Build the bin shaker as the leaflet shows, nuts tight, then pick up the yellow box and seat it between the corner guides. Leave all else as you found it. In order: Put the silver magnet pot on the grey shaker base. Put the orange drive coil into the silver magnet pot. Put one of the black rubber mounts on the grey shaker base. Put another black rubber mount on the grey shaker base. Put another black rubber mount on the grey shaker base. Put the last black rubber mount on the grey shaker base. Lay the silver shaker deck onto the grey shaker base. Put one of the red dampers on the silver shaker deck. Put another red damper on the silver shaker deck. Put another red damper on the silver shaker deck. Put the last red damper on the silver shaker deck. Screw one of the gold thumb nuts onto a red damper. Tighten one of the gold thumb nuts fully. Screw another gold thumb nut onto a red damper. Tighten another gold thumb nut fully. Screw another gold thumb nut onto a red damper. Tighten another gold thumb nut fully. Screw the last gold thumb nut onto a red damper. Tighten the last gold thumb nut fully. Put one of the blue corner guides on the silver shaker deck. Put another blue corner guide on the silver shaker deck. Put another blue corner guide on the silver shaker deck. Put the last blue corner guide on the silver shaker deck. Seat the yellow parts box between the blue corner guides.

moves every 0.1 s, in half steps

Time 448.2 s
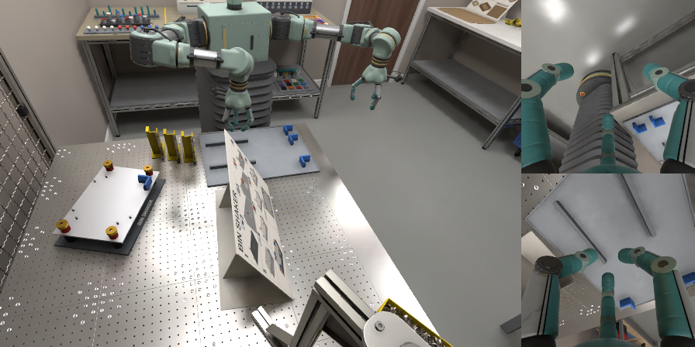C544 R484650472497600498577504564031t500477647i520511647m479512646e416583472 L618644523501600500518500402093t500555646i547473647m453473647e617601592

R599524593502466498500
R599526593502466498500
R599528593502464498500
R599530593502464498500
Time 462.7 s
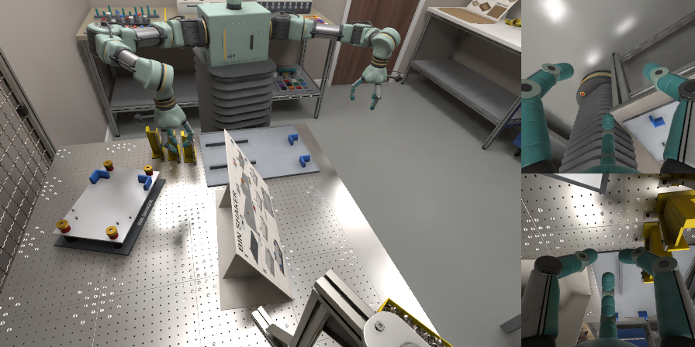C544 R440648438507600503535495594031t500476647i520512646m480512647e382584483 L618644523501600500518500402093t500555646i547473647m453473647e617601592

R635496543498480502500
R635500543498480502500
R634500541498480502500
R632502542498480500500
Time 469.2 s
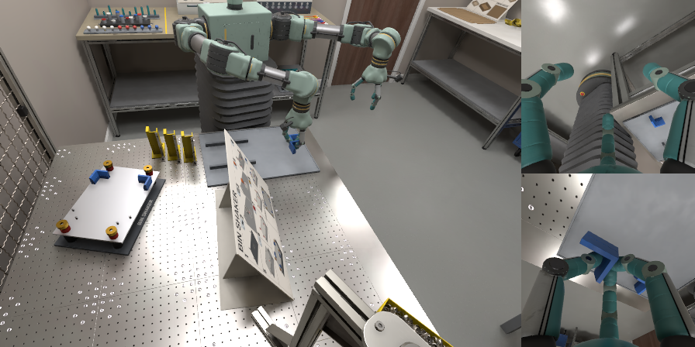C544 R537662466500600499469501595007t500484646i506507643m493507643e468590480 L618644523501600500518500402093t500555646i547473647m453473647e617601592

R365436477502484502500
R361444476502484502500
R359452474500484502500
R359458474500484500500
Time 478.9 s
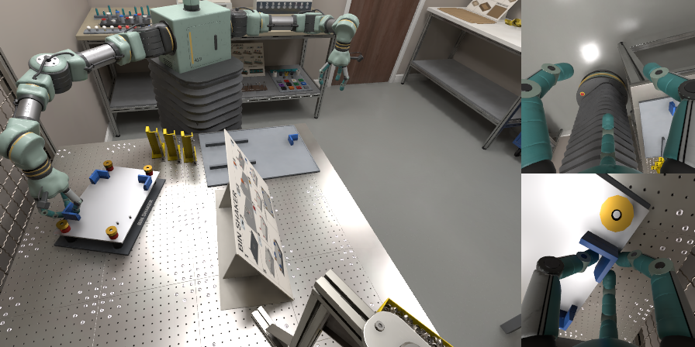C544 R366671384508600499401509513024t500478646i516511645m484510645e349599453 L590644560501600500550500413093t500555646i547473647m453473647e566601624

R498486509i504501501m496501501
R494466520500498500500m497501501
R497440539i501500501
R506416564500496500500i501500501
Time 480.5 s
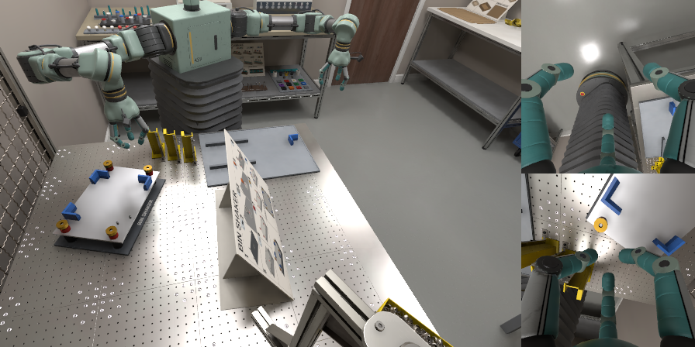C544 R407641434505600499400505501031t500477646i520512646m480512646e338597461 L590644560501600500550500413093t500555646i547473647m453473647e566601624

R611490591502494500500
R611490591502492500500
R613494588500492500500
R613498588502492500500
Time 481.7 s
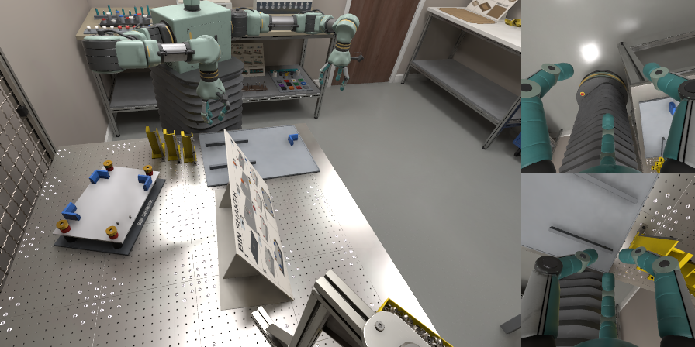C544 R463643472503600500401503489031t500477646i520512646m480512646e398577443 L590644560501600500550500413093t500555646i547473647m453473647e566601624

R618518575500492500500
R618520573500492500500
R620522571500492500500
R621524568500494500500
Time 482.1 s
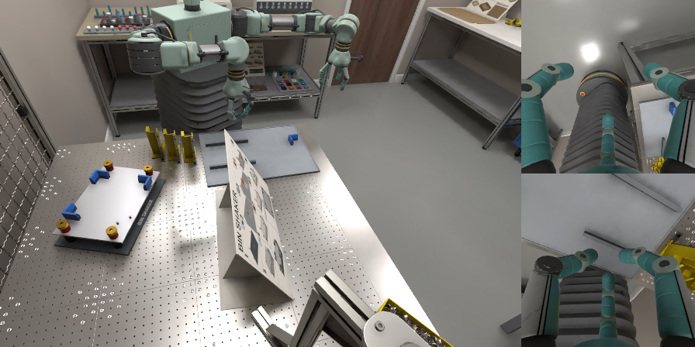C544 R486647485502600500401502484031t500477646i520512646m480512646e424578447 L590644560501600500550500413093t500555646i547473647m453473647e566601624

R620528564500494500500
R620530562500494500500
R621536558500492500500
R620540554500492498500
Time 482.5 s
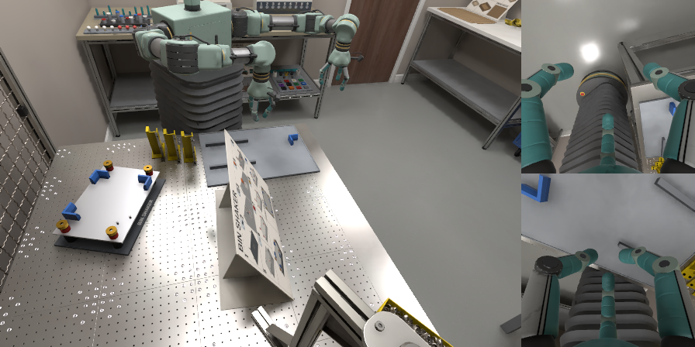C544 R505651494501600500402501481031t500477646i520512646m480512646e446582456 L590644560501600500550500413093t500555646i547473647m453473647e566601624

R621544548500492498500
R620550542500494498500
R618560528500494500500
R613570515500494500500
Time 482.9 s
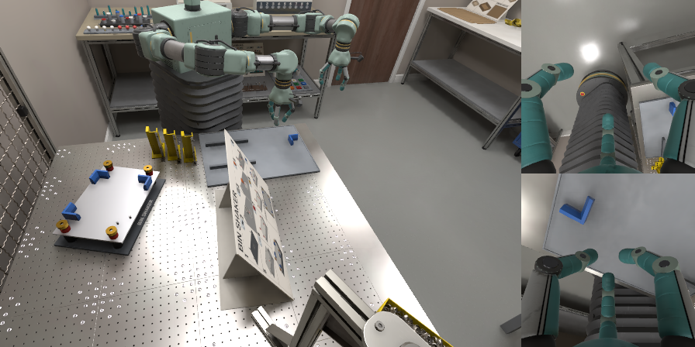C544 R528662501500600500403500477031t500477646i520512646m480512646e463588469 L590644560501600500550500413093t500555646i547473647m453473647e566601624

R593570498
R566562485500496498500
R537542481
R515522485
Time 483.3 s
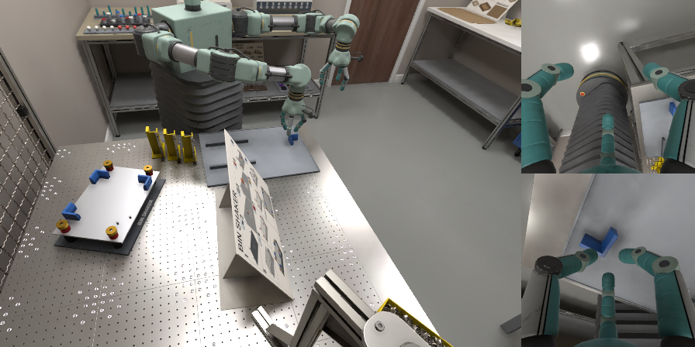C544 R540671500500600500403500475031t500477646i520512646m480512646e473597480 L591644560501600500550500413093t500555646i547473647m453473647e566601624

hold
hold
hold
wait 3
R493498497
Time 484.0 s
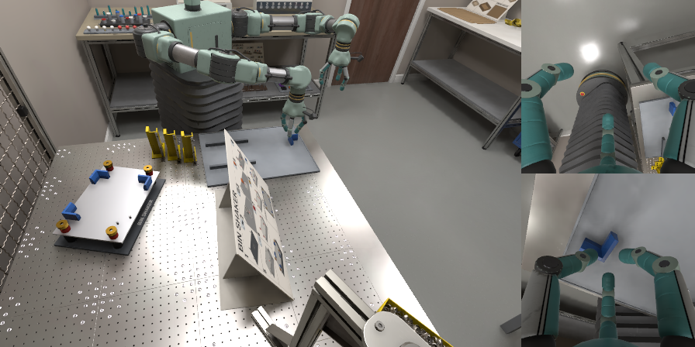C544 R540672499500600500403500475031t500477646i520512646m480512646e473598480 L590644560501600500550500413093t500555646i547473647m453473647e566601624

hold
hold
hold
hold
R497510496
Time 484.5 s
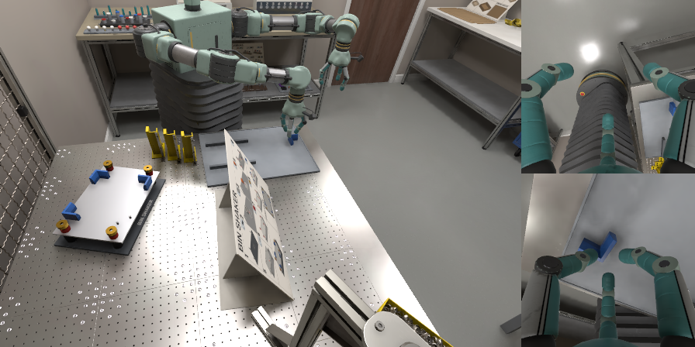C544 R540672499500600500403500475031t500477646i520512646m480512646e473598480 L590644560501600500550500413093t500555646i547473647m453473647e566601624

R498524492
R498540492
R499548494
R498542498
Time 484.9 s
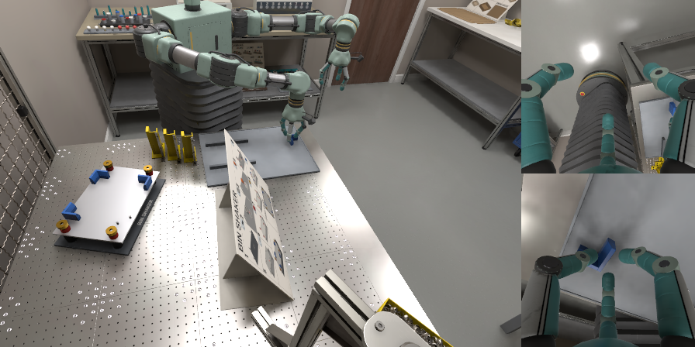C544 R540678498500600500403500475031t500477646i520512646m480512646e473602480 L590644560501600500550500413093t500555646i547473647m453473647e566601624

R496532501
R496516501
hold
hold
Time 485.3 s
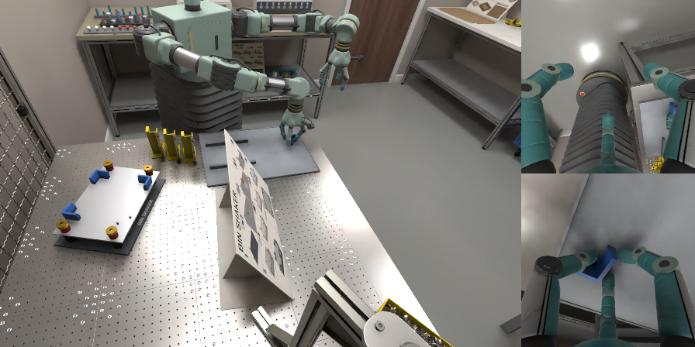C544 R540682497500600500403500475031t500477646i520512646m480512646e473605481 L590644560501600500550500413093t500555646i547473647m453473647e566601624

Rt500504500i497498500m503498500
Rt500505500i492495500m508495500
Rt500505500m505497500
Rt500505500i496498500m504497500
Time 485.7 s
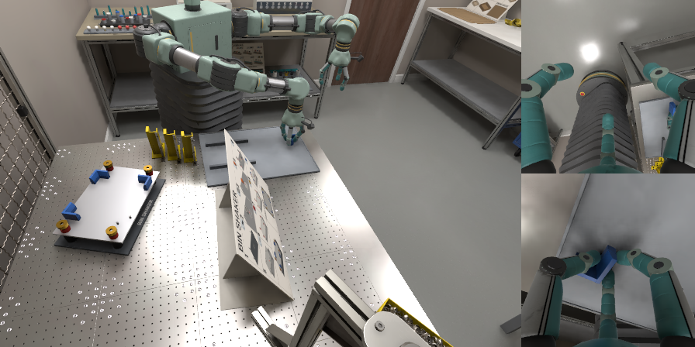C544 R540682497500600500403500475022t500481646i516509646m484510647e473605481 L590644560501600500550500413093t500555646i547473647m453473647e566601624

Rt500503500m501499500
Rt500504498i495497497m506496497
Rt500508495i489492493m512493493
Rt500512494i485490491m515491491
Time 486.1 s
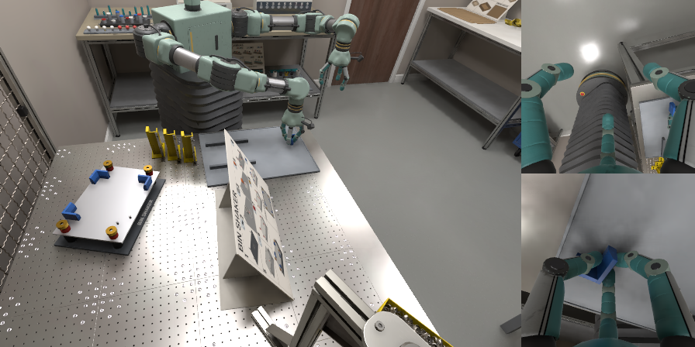C544 R540682498500600500403500475012t500483646i510507644m490507645e473605481 L590644560501600500550500413093t500555646i547473647m453473647e566601624

Rt500512494i490492494m510492494
Rt500513494i494492496m505493497
Ri495492496m504493497
Rm504492497
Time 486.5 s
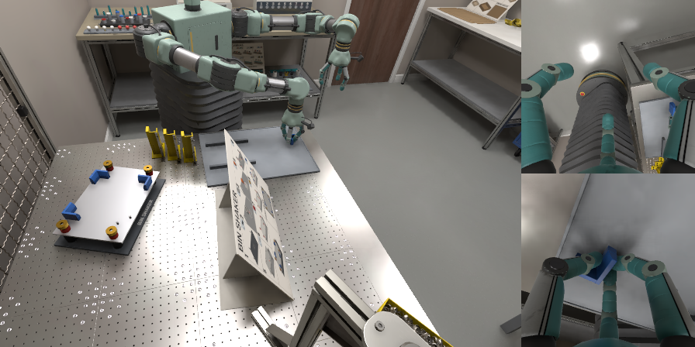C544 R540682498500600500403500475007t500484646i507507643m493507643e473605481 L590644560501600500550500413093t500555646i547473647m453473647e566601624

Ri496491496
hold
Ri496490496m503491496
R487490505500506500500t500512494i491493494m508493494
R470476512500518500500
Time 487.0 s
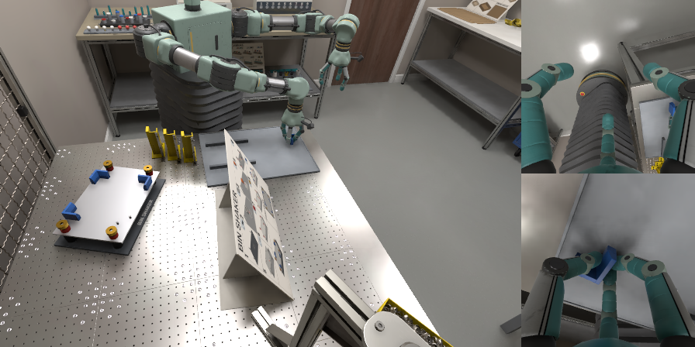C544 R539682498500600500403500476007t500483646i507506643m494506643e473605480 L590644560501600500550500413093t500555646i547473647m453473647e566601624

R443456511500532500500
R415438502500548500500
R393428484500560500500
R381428466500566500500
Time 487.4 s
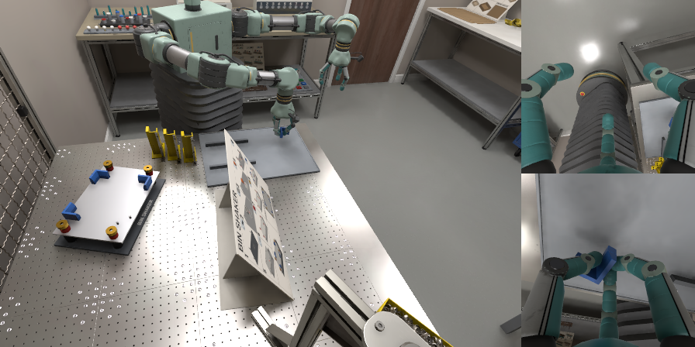C544 R529674498501600500400501498007t500483646i506506643m494506643e465598470 L590644560501600500550500413093t500555646i547473647m453473647e566601624

R379432452500570502500
R381438442500572502500
R381442433500574502500
R382446427500574502500
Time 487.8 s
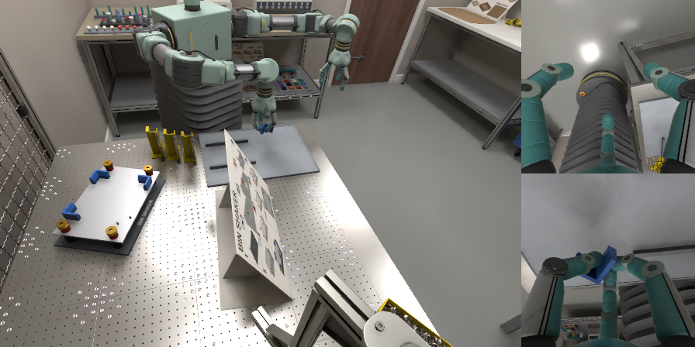C544 R509664490501600499408501538007t500483646i506506643m494506643e448591456 L590644560501600500550500413093t500555646i547473647m453473647e566601624

R383448423502574502500
R385450420502574502500
R388452418500574500500
R390456415500574500500
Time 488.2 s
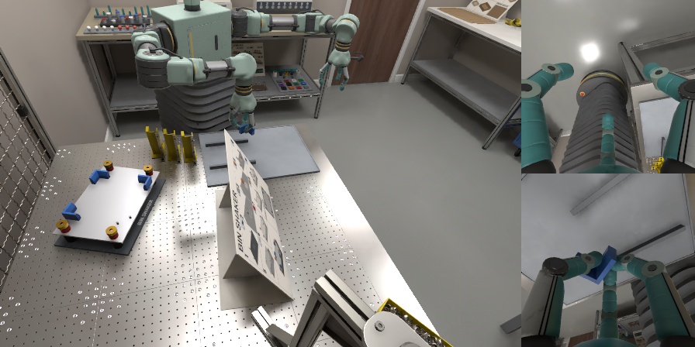C544 R488655475501600500436501577007t500483646i506506643m494506643e427588446 L590644560501600500550500413093t500555646i547473647m453473647e566601624

R389460411500574502500
R391462409500574502500
R391464409500574502500
R392464407500576500500
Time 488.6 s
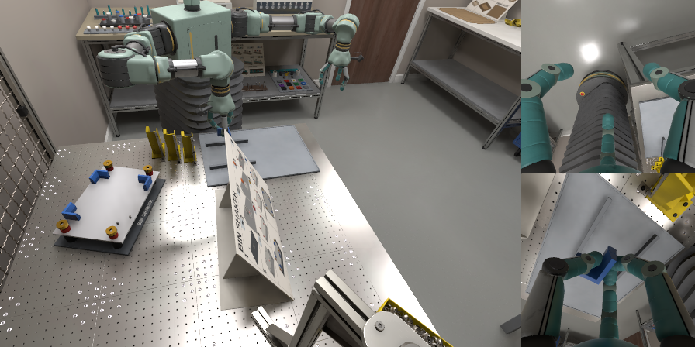C544 R470649461500600500474500597007t500483646i506506643m494506643e405586441 L590644560501600500550500413093t500555646i547473647m453473647e565601624

R394468404500576500500
R395470402500576500500
R397474402500574502500
R397476400500574502500
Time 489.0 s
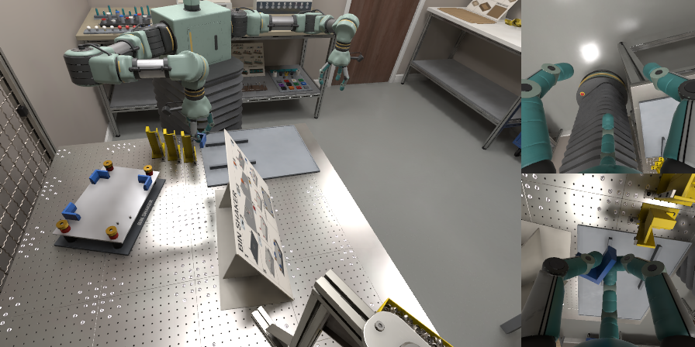C544 R452644444500600500517500598007t500483646i506506643m494506643e384587442 L590644560501600500550500413093t500555646i547473647m453473647e565601624

R399478399500574502500
R401482397498576500500
R402486395498576500500
R404490392498576500500
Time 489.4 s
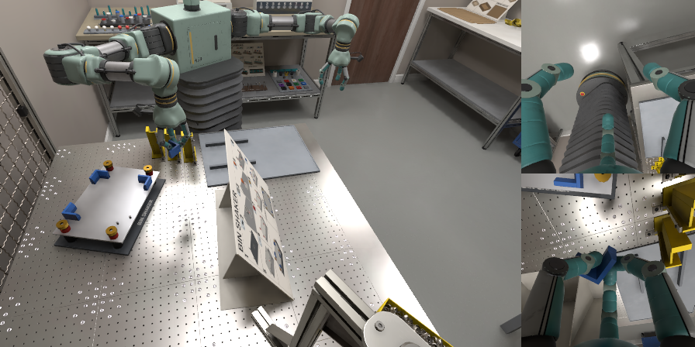C544 R436642427500600500557500582007t500483646i506506643m494506643e369588445 L590644560501600500550500413093t500555646i547473647m453473647e566601624

R407494390500574500500
R409500387500574502500
R415508386500576502500
R419518385498576502500
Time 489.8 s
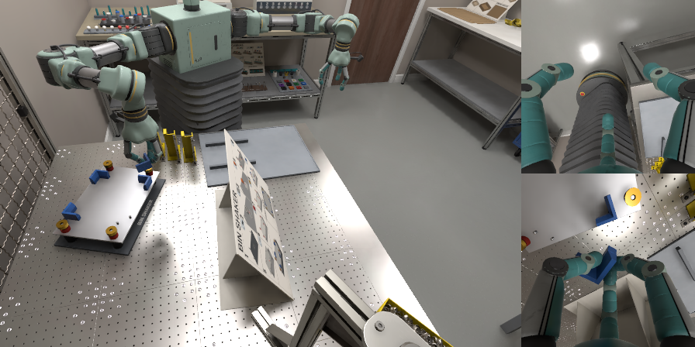C544 R421642408500600501587499550007t500483646i506506643m494506643e362590447 L590644560501600500550500413093t500555646i547473647m453473647e566601624

R427530384498574500500
R436544382498572500500
R452560387498568500500
R472578397498562500500
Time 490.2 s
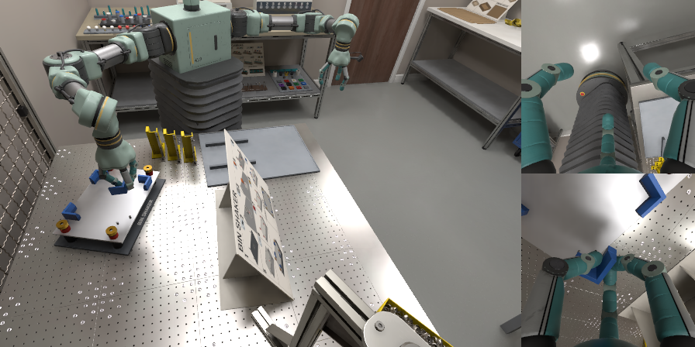C544 R410650389500600501599500511007t500483646i506506643m494506643e366593445 L590644560501600500550500413093t500555646i547473647m453473647e566601624

R492582416498552500500
R507574442498538500500
R512552467496524501500
R510528488
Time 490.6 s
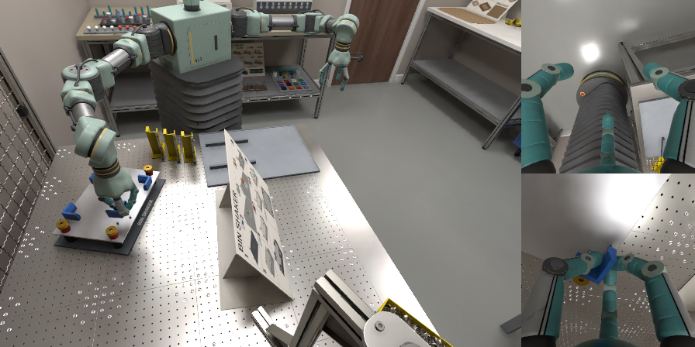C544 R410662379500600501599500490007t500483646i506506643m494506643e377599442 L590644559501600500550500413093t500555646i547473647m453473647e566601624

hold
hold
hold
hold
hold
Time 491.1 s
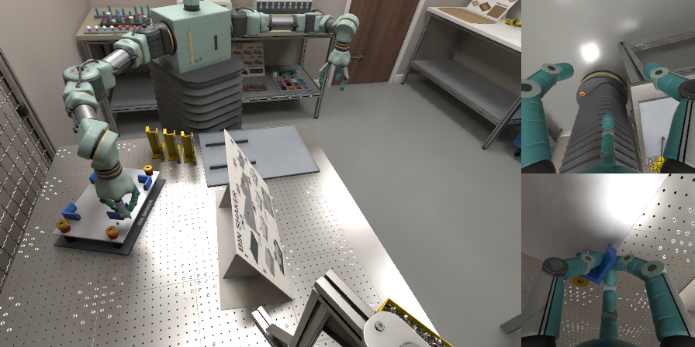C544 R411663379500600500599500488007t500483646i506506643m494506643e378600442 L590644560501600500550500413093t500555646i547473647m453473647e566601624

hold
R501496504
R503496504
hold
R501496504
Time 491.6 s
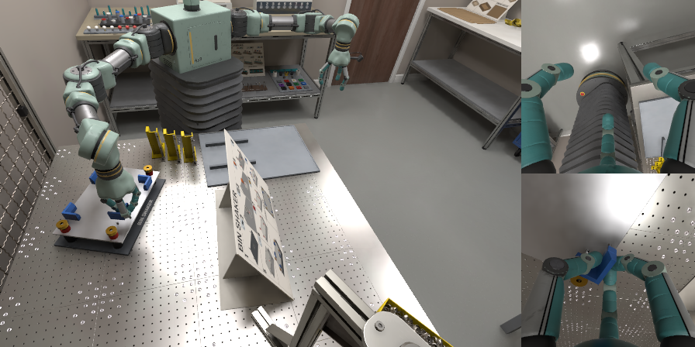C544 R411663379500600500599500488007t500483646i506506643m494506643e378600442 L590644560501600500550500413093t500555646i547473647m453473647e566601624

hold
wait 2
R500500502501500504500
R502504502499500506500
R506510501500500510500
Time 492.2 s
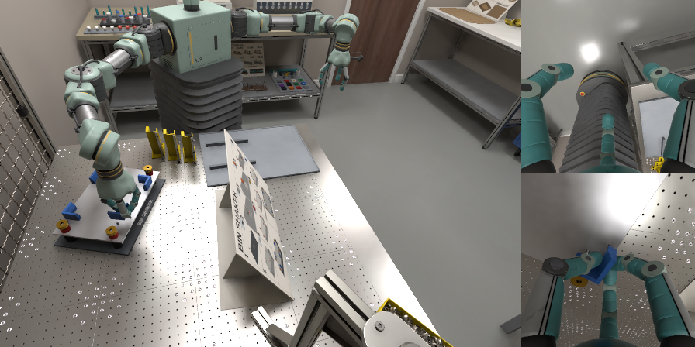C544 R411664379498600500599502488007t500483646i506506643m494506643e379600441 L590644560501600500550500413093t500555646i547473647m453473647e566601624

R506514501498500513500
R504514501
R500512502
R498510502
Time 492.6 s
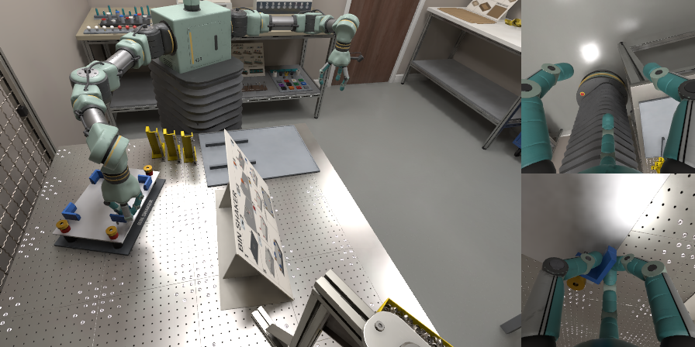C544 R412666378493600500599507488007t500483646i506506643m494506643e382601441 L590644560501600500550500413093t500555646i547473647m453473647e566601624

R498508502
R498508502
R499508504
R499510504
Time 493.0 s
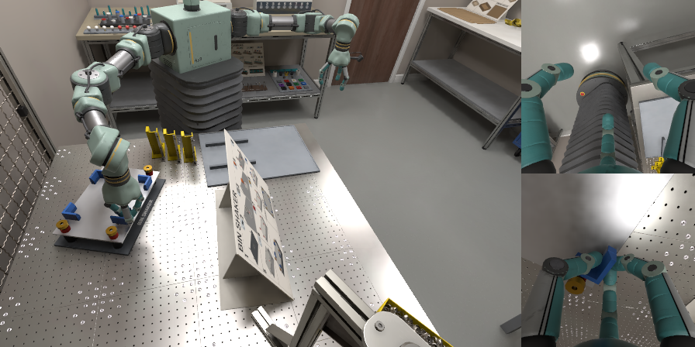C544 R412668378493600499599507488007t500483646i506506643m494506643e382602441 L590644560501600500550500413093t500555646i547473647m453473647e566601624

R499512504
R498510502
hold
hold
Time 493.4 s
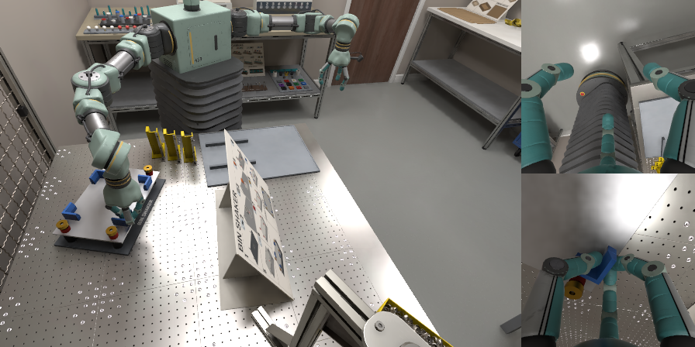C544 R412670378493600499599507488007t500483646i506507643m494507643e382603441 L590644560501600500550500413093t500555646i547473647m453473647e566601624

hold
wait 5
Rt500506497i496496497m504496497 L496498480498494502500
R499494504t500501500i499500500m501500500 L494500456494488503500
R499474504t500499500i501501500m499501500 L489502423491480506500
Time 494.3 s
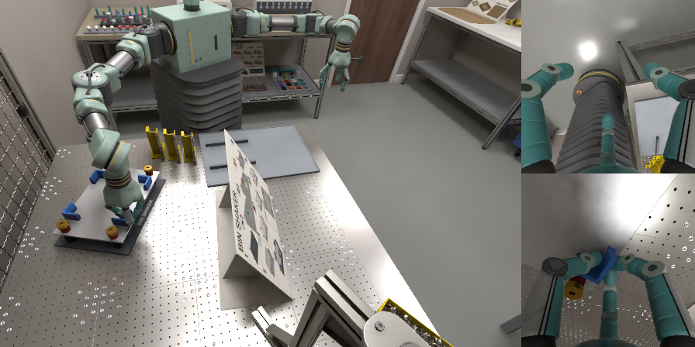C544 R412670379493600499599507488009t500482647i507507644m493507644e382603441 L590644555499600499553499415093t500555646i547473647m453473647e566601622

R498448502t500497500i502501500m498501500 L486506399487474507500
R498410502t500496500i504501500m497501500 L483510381485468507500
R497384507500498500500i506503501m494503501 L482514375483466507500
R494372524498494500500i507503502m493503502 L482516375483466507500
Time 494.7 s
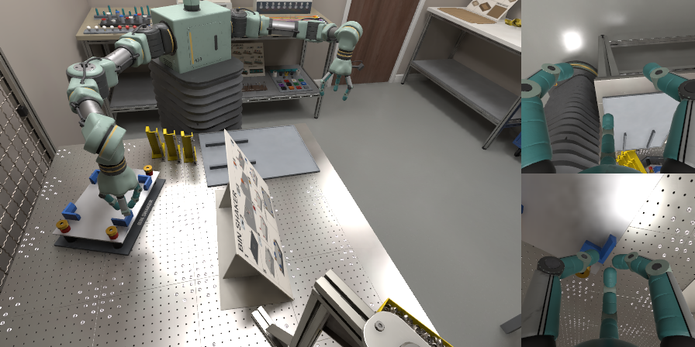C544 R412656379493600499599507489018t500478647i512509644m489510644e381597441 L587646535496599490568496426094t500555646i547473647m453473647e567605608

R493372546496490503500i507502502m492502502 L482518375481466508500
R501378567494484503500i506501502m494501502 L482520375481466506500
R516386581494480503500t500499500m496501501 L482522375480466504500
R538398590494476503500i503501501m497501501e469446518 L482524375480466504500
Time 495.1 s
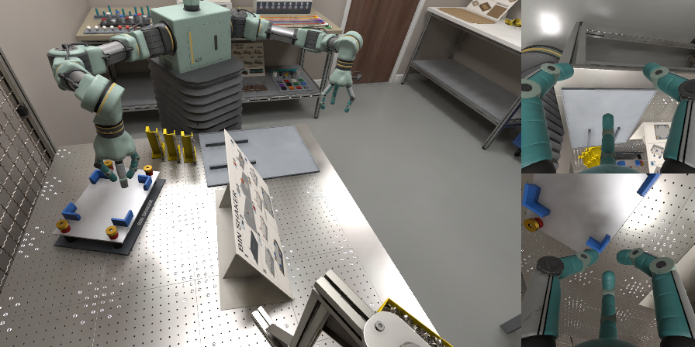C544 R412639387492600496600508496026t500478647i518511646m482511646e372587444 L584649517495598481579492440094t500555646i547473647m453473647e566611593

R555410595493476503500 L482526375482466501500
R572424596493474503500 L484528375482466501500
R582436596490472502500 L482528375482468499500
R594448594490470502500 L482528375480468500500e466524409
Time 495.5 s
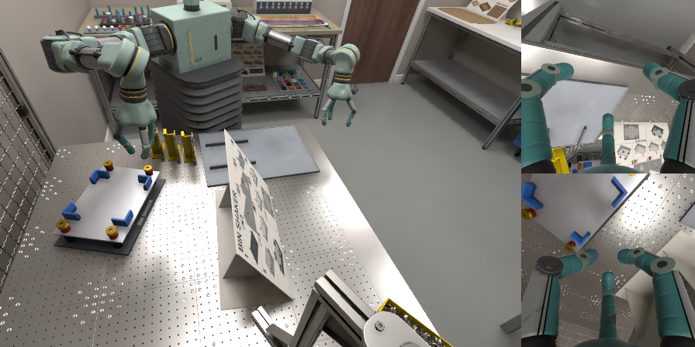C544 R425624404492599488599510512029t500477647i519511647m481511647e370580446 L581655492499595469590488459094t500555646i547473647m453473647e562617577

R599456593490470500500 L480526376480466500500e462518412
R605466592492470500500 L482524377479466498500e461508412
R609474589492470500500 L481522383481468498500e459502412
R612482586492470500500 L486516405485474497500
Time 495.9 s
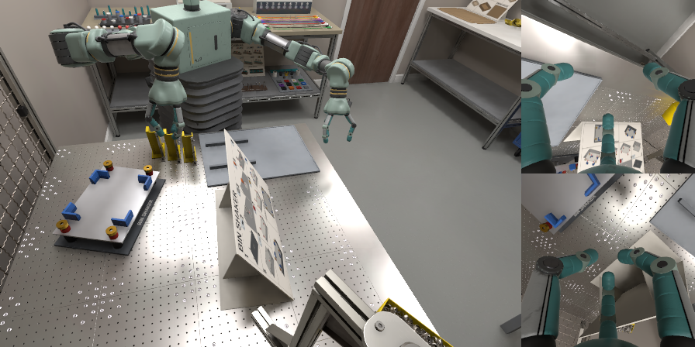C544 R440619416494598482596511527029t500477647i519511647m481512647e377575445 L578659474505592461596485476094t500555646i547473647m453473647e555619563

R616490582489470498500 L488510429487480498500
R617496579489468498500 L495504462
R619500577489468496500 L497500484496494499500
R620508574491468498500
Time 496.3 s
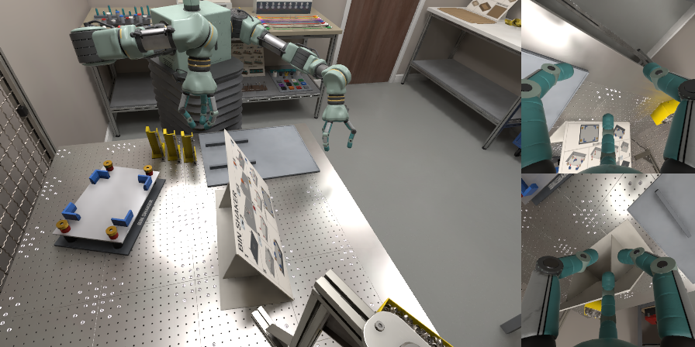C544 R463619429498597475589513545029t500477647i519511647m481512647e392573444 L576661464509590457598483486094t500555646i547473647m453473647e551619557

R622512570491470496500
R623520566491470496500
R622526562491470494500
R621534558491470494500
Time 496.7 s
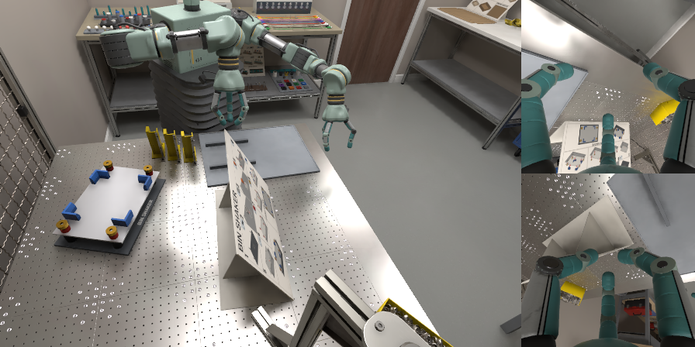C544 R484623439505595470580514558029t500477647i519511647m481512647e410573445 L577661464509590457598483486094t500555646i547473647m453473647e551619557

R620540554491470494500
R619546548491470494500
R618552542491470494500
R617562534491470494500
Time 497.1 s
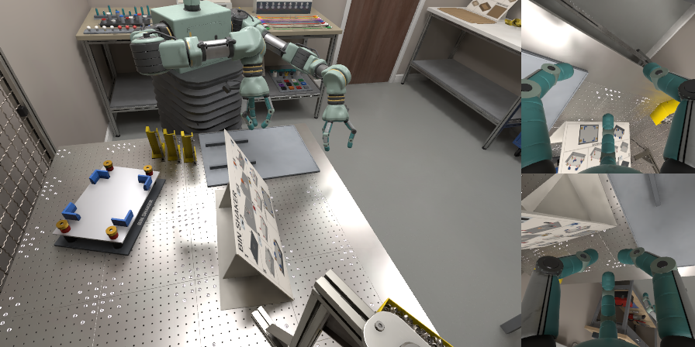C544 R504631447513593466569516571029t500477647i519511647m481512647e427578448 L577661464509590457598483486094t500555646i547473647m453473647e551619557

R613572527493472493500
R605582516493474493500
R596590504493476493500
R584598490493478493500
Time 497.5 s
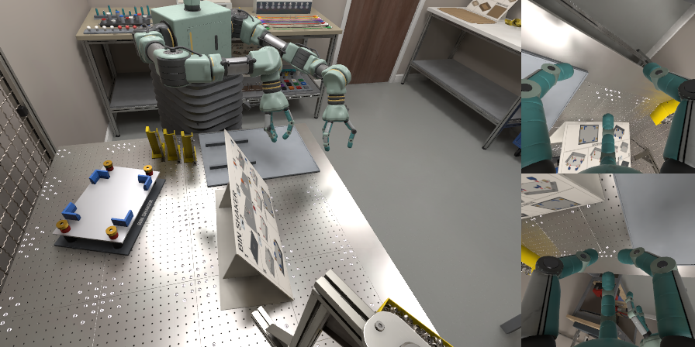C544 R521643449520592465560517578029t500477647i519511647m481512647e440588452 L577661464509590457598483486094t500555646i547473647m453473647e551619557

R569602478495480493500
R548590474497484493500
R528570474497488494500
R513540483
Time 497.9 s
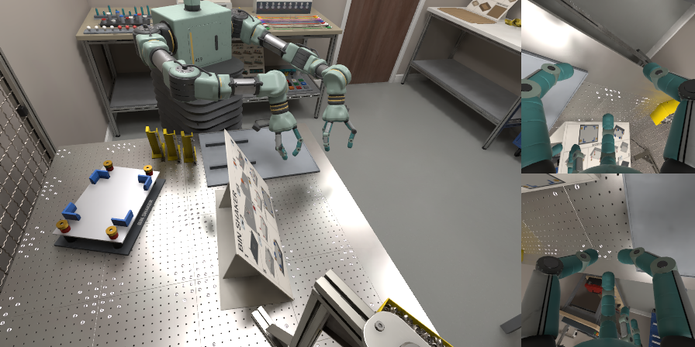C544 R531659444527590465552517584029t500477647i519511647m481512647e446600454 L577661464509590457598483486094t500555646i547473647m453473647e551619557

hold
hold
hold
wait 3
R496496499 L498498502
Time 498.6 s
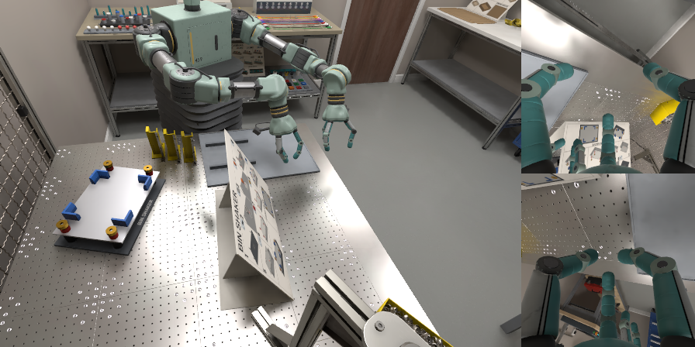C544 R532661444527590465551517584029t500477647i519511647m481512647e446602454 L577661464509590457598483486094t500555646i547473647m453473647e551619557

hold
hold
hold
Lt500499500
Lt500487504i496502503m504502503
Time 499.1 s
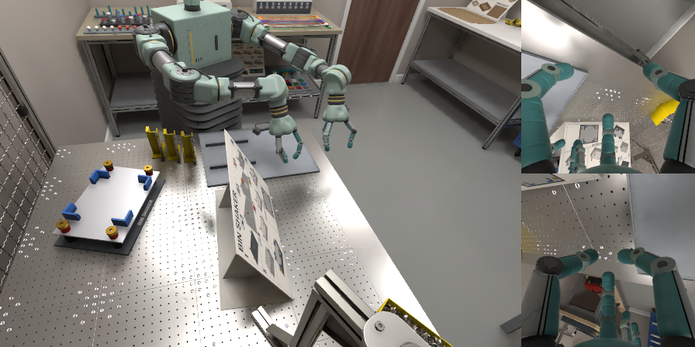C544 R532661443527590465551517584029t500477647i519511647m481512647e446602454 L577661464509590457598483486093t500554647i547473647m453473647e551620557

L496496503t500463506i486506507m514509507
Lt500442499i474511508m522513508
Lt500432483i473512506m526516506
Lt500449479i479509502
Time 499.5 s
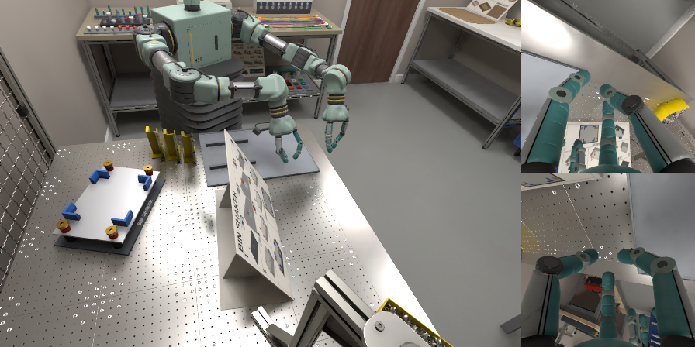C544 R532661443527590465551517584029t500477647i519511647m481512647e446602454 L577661464509590457598483486033t500486643i524482656m474486657e551620557

Lt500472484i489505500m511507500
Lt500494496i494503500m508505499
Lt500503502i494504497m506504496
Lt500515509i492507485m507504485
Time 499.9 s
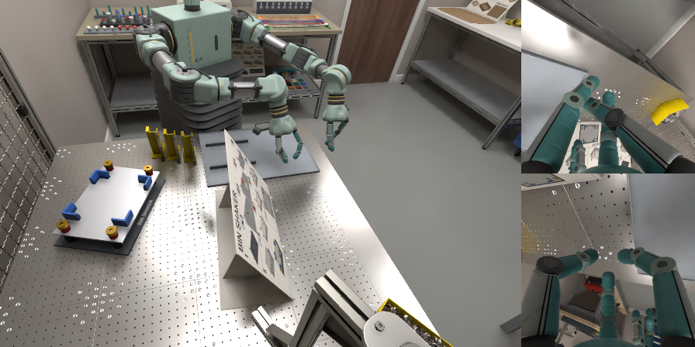C544 R532661443527590465551517584029t500477647i519511647m481512647e446602454 L577661464509590457598483486023t500473635i512488654m486493654e551620557

Lt500520510i495507466m503501467
Lt500522509i505501459m495496460
Lt500516507m492494469
Lt500513507i503496481
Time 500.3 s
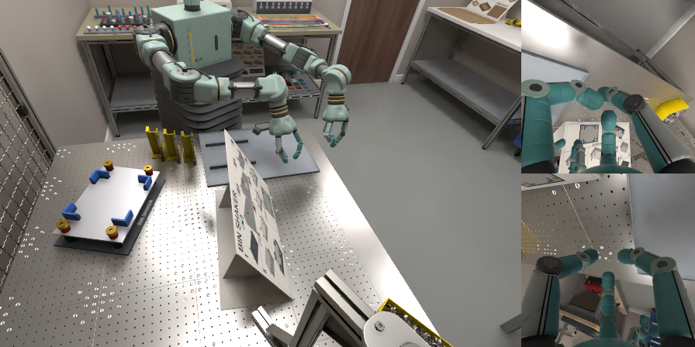C544 R532661443527590465551517584029t500477647i519511647m481512647e446602454 L577661464509590457598483486010t500492644i513493615m486492615e551620557

Lt500508503i504497497m497498497
Li502498497m499499498
Rt500501500 Li501499498
Rt500505501i499500502m501499502
